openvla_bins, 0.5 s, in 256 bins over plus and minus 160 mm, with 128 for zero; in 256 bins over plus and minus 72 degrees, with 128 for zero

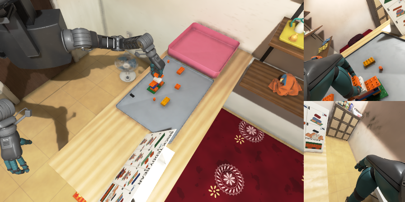R -511 225 742, -5 55 83, 21 82 -53, 96, tips 15 -12 123, 21 106 124, 4 106 125, -13 107 122. L 30 -170 1150, -5 54 84, -83 -49 27, 15, tips 15 -26 124, 15 -67 125, 6 -45 63, -10 -43 56. Base. Camera 1781, 5 -55 -83

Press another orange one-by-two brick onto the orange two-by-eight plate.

128 128 128 128 128 128 255 128 128 128 128 128 128 128 128 128 128 128 128 122 139 130 128 130 132 0 128 128 128 128 128 128 128 128 128 128 128 128 128 128 128
